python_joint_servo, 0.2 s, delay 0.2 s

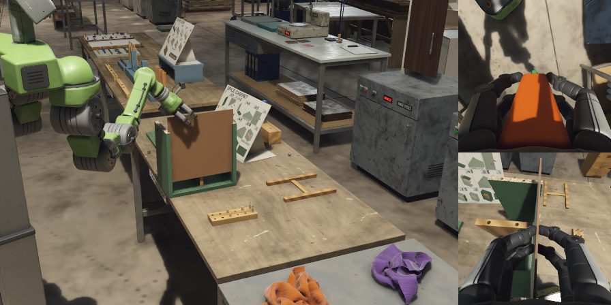R joints -40 27 46 47 110 112 -88, 654 103 320, 67 -17 -73, -18 -98 6, 0, tips 19 -2 143, 18 11 144, -18 7 145, -18 -5 145. L joints 98 30 63 25 105 165 -28, 10 732 298, -1 0 -100, -82 58 0, 35, tips 19 24 145, 18 -26 146, -18 -25 146, -18 26 146. Torso joints 753. Base. Camera -435 -1496 988, 58 72 -39, 78 -63 0
right.servo_j([-0.697, 0.475, 0.811, 0.828, 1.912, 1.954, -1.528])
right.gripper.move(0.000)
right.move_thumb(0.019, -0.002, 0.143)
right.move_index(0.018, 0.011, 0.144)
right.move_middle(-0.018, 0.007, 0.145)
right.move_ring(-0.018, -0.005, 0.145)
left.servo_j([1.704, 0.525, 1.102, 0.436, 1.828, 2.876, -0.488])
left.gripper.move(0.035)
left.move_thumb(0.019, 0.024, 0.145)
left.move_index(0.018, -0.026, 0.146)
left.move_middle(-0.018, -0.025, 0.146)
left.move_ring(-0.018, 0.026, 0.146)
torso.move(0.753)
base.move(0.000, 0.000, 0.000)

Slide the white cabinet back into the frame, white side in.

right.servo_j([-0.696, 0.423, 0.746, 0.862, 1.961, 1.853, -1.432])
right.move_thumb(0.018, 0.018, 0.130)
right.move_index(0.018, -0.023, 0.122)
right.move_middle(-0.018, -0.033, 0.113)
right.move_ring(-0.018, 0.035, 0.114)
left.servo_j([1.704, 0.524, 1.108, 0.432, 1.827, 2.877, -0.490])
left.gripper.move(0.020)
left.move_thumb(0.019, -0.006, 0.131)
left.move_index(0.017, 0.018, 0.123)
left.move_middle(-0.018, 0.018, 0.122)
left.move_ring(-0.019, -0.017, 0.124)
